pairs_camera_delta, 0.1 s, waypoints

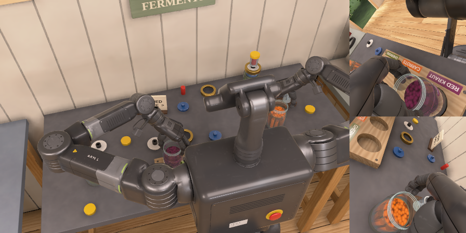R 430 -44 1365, 5 66 75, -100 1 6, 80, tips 15 -1 124, 24 94 125, 6 94 125, -10 41 66, -21 39 59. L -7 117 1221, 3 66 75, -96 -19 21, 59, tips 16 -9 125, 24 -83 125, 7 -83 125, -10 -43 56, -22 -42 51. Base. Camera 1134, -5 -66 -75

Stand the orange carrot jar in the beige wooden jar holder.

R: position x=+1 y=+2 z=+3 rotation rx=-0.1 ry=-0.3 rz=+0.3 grip=+1 thumb thumb_x=+0 thumb_y=+0 thumb_z=+0 index index_x=-1 index_y=+0 index_z=+0 middle middle_x=+0 middle_y=+0 middle_z=+0 ring ring_x=+0 ring_y=+0 ring_z=+0 little little_x=+0 little_y=+0 little_z=+0 | L: position x=+0 y=+2 z=+1 rotation rx=-0.4 ry=+0.5 rz=-0.7 grip=-15 thumb thumb_x=+2 thumb_y=-32 thumb_z=-6 index index_x=-2 index_y=+16 index_z=-2 middle middle_x=+0 middle_y=+17 middle_z=-4 ring ring_x=+0 ring_y=+0 ring_z=+0 little little_x=+1 little_y=+2 little_z=+2 | base forward=+0 left=+0 turn_left=+0.0
